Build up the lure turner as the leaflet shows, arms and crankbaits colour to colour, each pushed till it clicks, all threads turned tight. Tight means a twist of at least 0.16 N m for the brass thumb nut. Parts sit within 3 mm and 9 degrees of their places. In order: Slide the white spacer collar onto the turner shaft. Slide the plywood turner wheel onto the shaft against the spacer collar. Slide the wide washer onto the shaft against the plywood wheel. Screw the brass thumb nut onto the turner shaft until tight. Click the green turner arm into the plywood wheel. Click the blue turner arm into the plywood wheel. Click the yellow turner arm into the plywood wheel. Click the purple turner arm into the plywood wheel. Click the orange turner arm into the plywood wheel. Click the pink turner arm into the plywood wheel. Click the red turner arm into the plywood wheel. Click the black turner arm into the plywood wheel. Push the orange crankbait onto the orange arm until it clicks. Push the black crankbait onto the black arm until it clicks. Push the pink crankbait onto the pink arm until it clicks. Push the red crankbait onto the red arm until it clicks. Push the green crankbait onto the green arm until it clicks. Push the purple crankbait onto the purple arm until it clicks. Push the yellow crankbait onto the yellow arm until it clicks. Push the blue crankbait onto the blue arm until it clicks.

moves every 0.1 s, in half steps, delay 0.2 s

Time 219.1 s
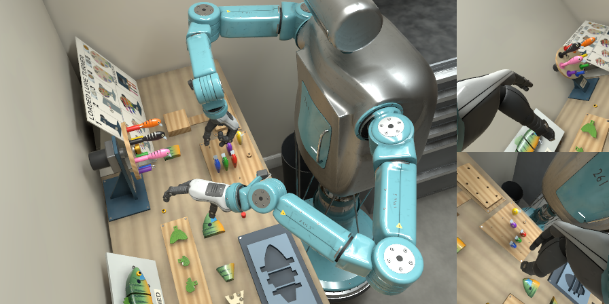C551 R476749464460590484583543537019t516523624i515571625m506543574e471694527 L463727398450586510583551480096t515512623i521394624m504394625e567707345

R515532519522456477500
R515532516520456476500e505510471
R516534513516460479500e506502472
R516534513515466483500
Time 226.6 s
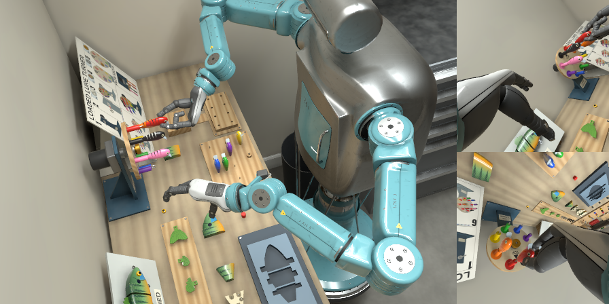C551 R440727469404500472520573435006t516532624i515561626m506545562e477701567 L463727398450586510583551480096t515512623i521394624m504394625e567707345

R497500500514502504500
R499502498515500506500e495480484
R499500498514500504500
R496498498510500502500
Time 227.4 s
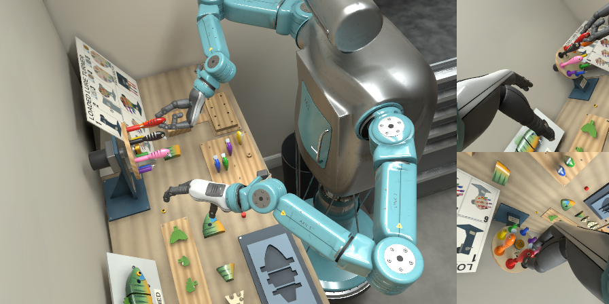C551 R438727469404500472515584448006t516532624i515561626m506545562e476696562 L463727398450586510583551480096t515512623i521394624m504394625e567707345

R493500498
R494500499
hold
R500500500
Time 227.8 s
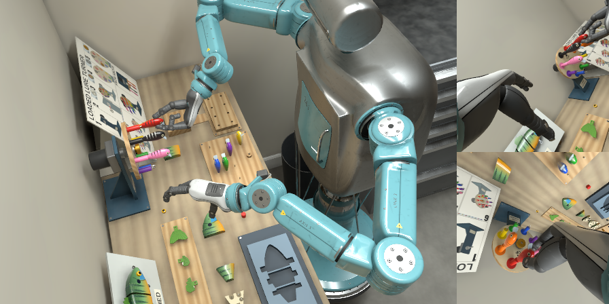C551 R436727468404500472515584448006t516532624i515561626m506545562e476696562 L463727398450586510583551480096t515512623i521394624m504394625e567707345

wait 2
R496500498
R492500496
R493500498
Rt500513496
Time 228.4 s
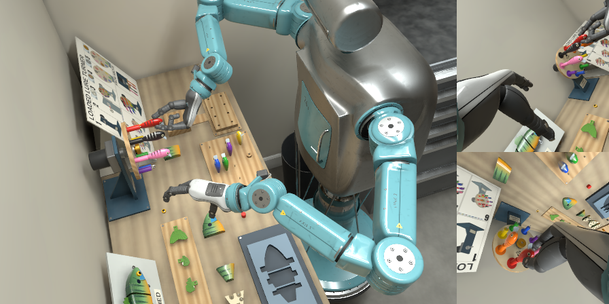C551 R436727468404500472515584448006t516532624i515561626m506545562e475696561 L463727398450586510583551480096t515512623i521394624m504394625e567707345

hold
hold
Rt501506498i501492497
R500500500496500498500t501500500i500499500
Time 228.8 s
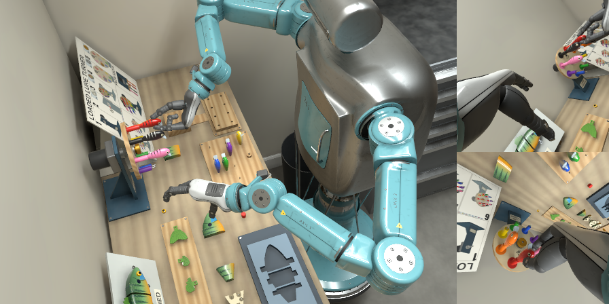C551 R435727468404500472515584448006t515533624i515561626m506545562e475696561 L463727398450586510583551480096t515512623i521394624m504394625e567707345

R498502501485500497500t501499500i500501500
R498502501473498496500t501499500i500502500
R500504503459496494500t501499500i500502500
R501504502447496492500t500498500i499503500
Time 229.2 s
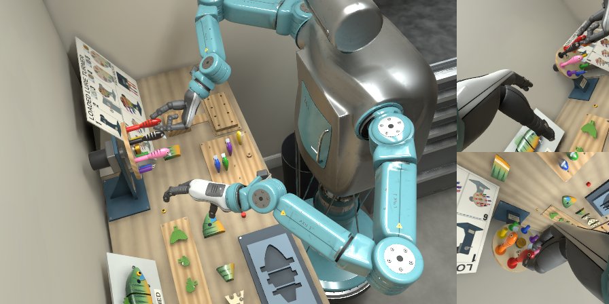C551 R435728468404500472517580442008t515530624i515562626m506545562e476699564 L463727398450586510583551480096t515512623i521394624m504394625e567707345

R501504502441496491500t500495500i500506500m500499504
R501504502440494489500i500505500
R501506502440494489500i500503500m500499508
R501506502441494491500m500500505
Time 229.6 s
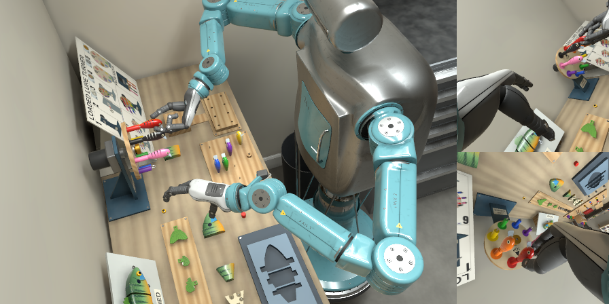C551 R435728468405495471523551417014t515527624i515567626m506544565e482712573 L463727398450586510583551480096t515512623i521394624m504394625e567707345

R500504500441494491500m500500503
R500504500445496493500m500500502
R501504502465498495500m500500502
R500504503486500499500m500500502
